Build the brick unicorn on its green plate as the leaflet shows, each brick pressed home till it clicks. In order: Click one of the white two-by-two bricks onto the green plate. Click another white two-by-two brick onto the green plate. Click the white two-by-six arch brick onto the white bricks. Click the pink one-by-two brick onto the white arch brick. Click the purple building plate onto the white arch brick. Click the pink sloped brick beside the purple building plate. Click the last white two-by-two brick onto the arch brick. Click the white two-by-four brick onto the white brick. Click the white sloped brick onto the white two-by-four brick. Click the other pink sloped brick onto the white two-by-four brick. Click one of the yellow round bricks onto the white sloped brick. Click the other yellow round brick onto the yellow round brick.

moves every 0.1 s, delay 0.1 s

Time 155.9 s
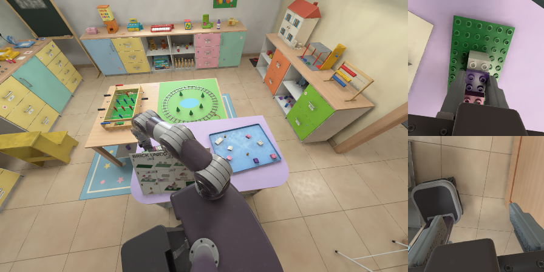C555 R631665177500600500542500409094e591553191 L407711367498600500459499591031e445605338 E565556

hold
hold
L501500499
L501496499
L501496500499500501500
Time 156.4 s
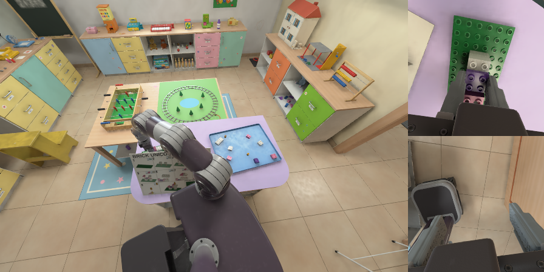C555 R632665177501600500542499409094e591553190 L408711366498600500459499591031e446604338 E565556

L501498500
L501501500
L501504500
L501509499
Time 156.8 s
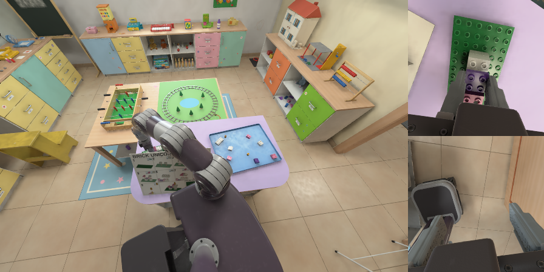C555 R632665177501600500542499409094e591553190 L408711367497600499459500591031e447603338 E565556

L501511499
L501510499
hold
L501505499
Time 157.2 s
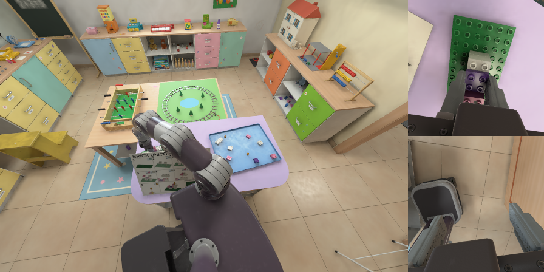C555 R631665177500600500542500409094e591553191 L407712367497600500459499591031e446606339 E565556

L501501499
L501500499
hold
hold
